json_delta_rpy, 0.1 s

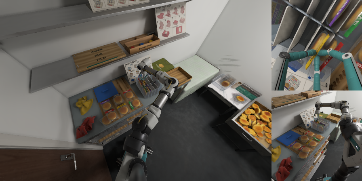R 215 -826 146, 6 -6 -100, 66 75 0, 4, tips 0 -8 200, 5 5 199, -8 6 199. Base. Head -68 56. Camera 15 -80 1053, 21 -51 -84, -93 -37 0

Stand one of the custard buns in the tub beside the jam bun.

{"arm": {"position": {"x": -0.9, "y": 0.9, "z": 0.1}, "grip": 0.01}}
